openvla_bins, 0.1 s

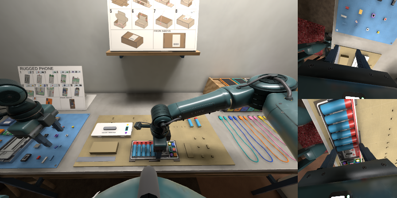R 40 220 456, 0 79 61, -1 -61 79, 71. L -376 146 393, 0 79 61, -1 -61 79, 53. Base. Head 0 38. Camera 496, 0 -79 -61

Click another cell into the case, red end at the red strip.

128 128 128 128 128 128 123 128 128 128 128 128 128 123 128 128 128 128 128
